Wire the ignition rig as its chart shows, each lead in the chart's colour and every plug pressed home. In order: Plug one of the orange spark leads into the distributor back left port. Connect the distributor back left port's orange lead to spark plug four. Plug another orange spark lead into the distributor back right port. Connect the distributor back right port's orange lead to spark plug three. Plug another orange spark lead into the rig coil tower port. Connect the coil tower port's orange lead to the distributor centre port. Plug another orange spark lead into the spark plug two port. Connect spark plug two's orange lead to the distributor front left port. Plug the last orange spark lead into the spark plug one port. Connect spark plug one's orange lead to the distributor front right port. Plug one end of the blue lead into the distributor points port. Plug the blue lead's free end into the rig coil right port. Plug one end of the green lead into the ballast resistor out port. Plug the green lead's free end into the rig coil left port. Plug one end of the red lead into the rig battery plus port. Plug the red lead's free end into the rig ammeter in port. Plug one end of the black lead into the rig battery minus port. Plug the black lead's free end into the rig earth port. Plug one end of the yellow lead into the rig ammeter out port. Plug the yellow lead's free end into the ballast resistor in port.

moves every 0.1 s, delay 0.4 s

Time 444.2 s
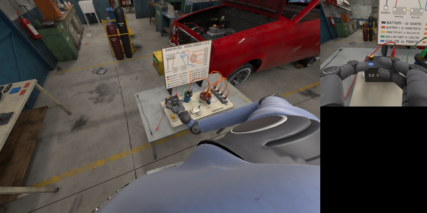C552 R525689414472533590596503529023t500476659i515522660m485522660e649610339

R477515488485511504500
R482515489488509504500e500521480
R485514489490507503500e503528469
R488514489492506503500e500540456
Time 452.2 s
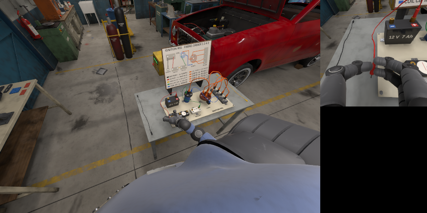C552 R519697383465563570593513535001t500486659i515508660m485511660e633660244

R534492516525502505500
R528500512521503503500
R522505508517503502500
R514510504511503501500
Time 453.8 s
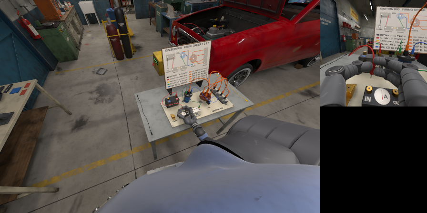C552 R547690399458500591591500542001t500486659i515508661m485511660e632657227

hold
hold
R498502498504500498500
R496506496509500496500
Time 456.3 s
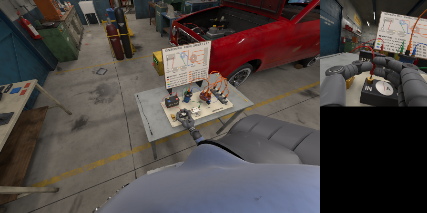C552 R545699398457489590590488541001t500486659i515509661m485511660e626662228

hold
hold
R500501498
R501502496
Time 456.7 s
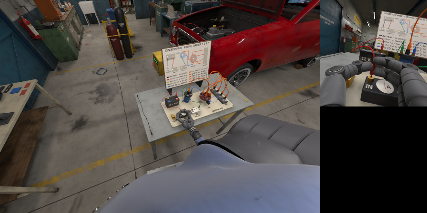C552 R545700398457489590590488541001t500486659i515508661m485510660e625662228

R501505496e503499501
R501508497
R500509498
R500511498
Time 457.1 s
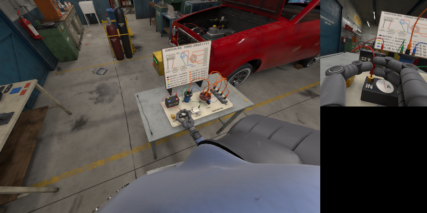C552 R545700398457489590590488541001t500486659i515508661m485510661e626662228

R500510498t500518488m500484490
hold
hold
hold
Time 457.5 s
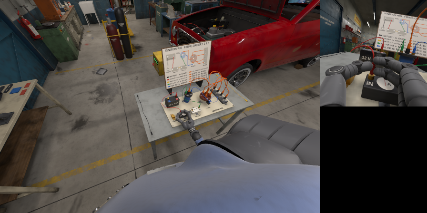C552 R546702397457488590590488541000t500486659i515508661m485510661e626662229

R500502498
R499498498
hold
R499498499
Rt500517489i500486491m500485491
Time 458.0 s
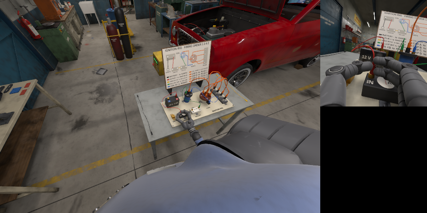C552 R546702398457488590590488541000t500486659i515508661m485510661e625663229

Rt500513492i500489493m500488493
Rt500515490i500487492m500486492
Rt500517489i500486491m500485491
hold
Rt500511492i500492493m500491493
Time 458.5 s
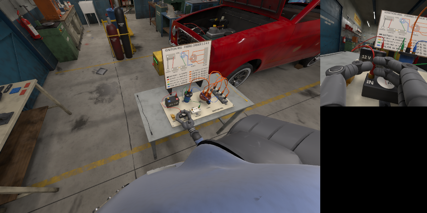C552 R545702397457489590590488541000t500486659i515508661m485510661e625662228

Rt500499498i500504497m500502497
Rt500492499i500512499m500510499
R499499498t500490500i500513500m500511500
Ri500511501m500510501
Ri500505500m500504500
Rt500499500i500501500m500501500
R500498498
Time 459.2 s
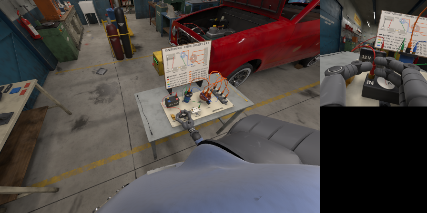C552 R545702397457489590590488541006t500484658i515512659m485513659e625662228

R504493489
R507486479499498499500
R500475477496493496500
R489466482493486494500
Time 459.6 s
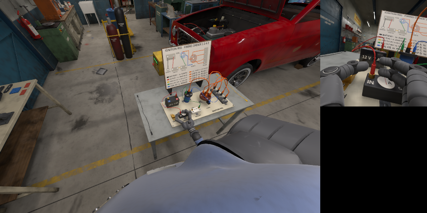C552 R545702397457489590590488541023t500476659i515522660m485522660e625662228

R475466494491481492500e550464526
R466472505490478490500e536477538
R461477514490477488500e524490549
R460482518490476488500e518497561
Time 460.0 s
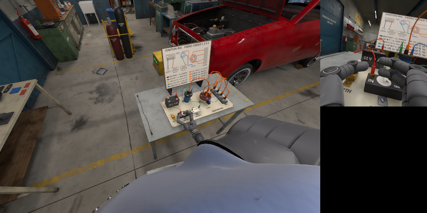C552 R547697390454492588588487545023t500476659i515522660m485522660e633656224

R461487520491476488500e511501571
R463490521492477488500e511496581
R468494520493480489500
R472496520494482490500
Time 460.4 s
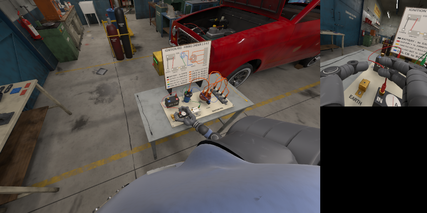C552 R534686390431511572570484569023t500476659i515522660m485522660e647646237

R474498518495483490500e511474586
R476498517496484491500e507473580
R479499515497486492500
R481500513497487492500
